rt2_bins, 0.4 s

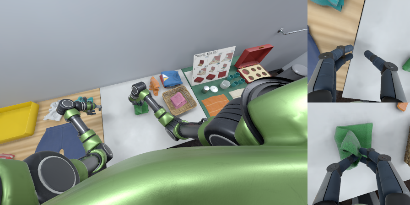R 489 -2 872, -1 -20 -98, -6 -98 20, 0, tips 0 -8 146, 12 9 147, -12 7 147. L 504 338 907, 14 0 -99, 18 -98 3, 26, tips 0 22 146, 12 -21 147, -12 -21 147. Base. Camera 93 -15 1682, 42 -12 -90, -27 -96 0

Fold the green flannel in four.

0 127 105 108 124 129 128 255 128 128 128 128 128 128 128 128 128 128 128 128 128 128 128 202 128 128 128 128 128 128 128 128 128 128 128 128
